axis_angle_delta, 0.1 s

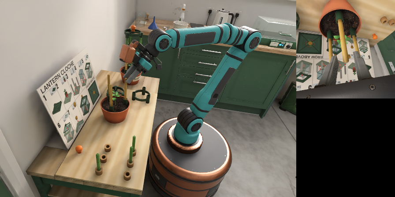R 450 251 235, 53 34 -77, -54 84 0, 32. Camera 282 994 675, 7 -81 -58, -98 -15 10

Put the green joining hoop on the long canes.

position: -3.3 -2.5 1.3; rotation: 0.00 0.01 -1.00 4.5
